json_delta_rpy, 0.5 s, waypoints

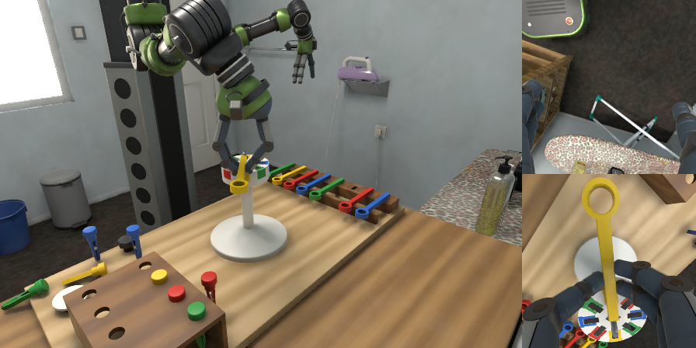R 422 -446 225, -7 -3 -100, -94 -34 8, 6, tips 0 -11 145, 12 12 146, -12 12 146. L 330 382 260, 0 0 -100, 17 99 0, 126, tips 0 75 145, 12 -74 147, -12 -74 147. Base. Camera 655 -944 449, -34 85 -41, 93 36 -3

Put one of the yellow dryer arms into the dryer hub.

{"right": {"position": {"x": 0.4, "y": 0.9, "z": -11.9}, "rotation": {"roll": -0.9, "pitch": -0.5, "yaw": 0.0}, "grip": 0.00, "thumb": {"thumb_x": 0.0, "thumb_y": 18.3, "thumb_z": -8.3}, "index": {"index_x": 0.0, "index_y": -15.3, "index_z": -6.5}, "middle": {"middle_x": 0.0, "middle_y": -17.7, "middle_z": -8.0}}, "left": {"position": {"x": 0.3, "y": 0.0, "z": -0.1}, "rotation": {"roll": 0.0, "pitch": -0.1, "yaw": 0.0}}, "base": {"forward": -0.1, "left": -0.1, "turn_left": 0.0}}
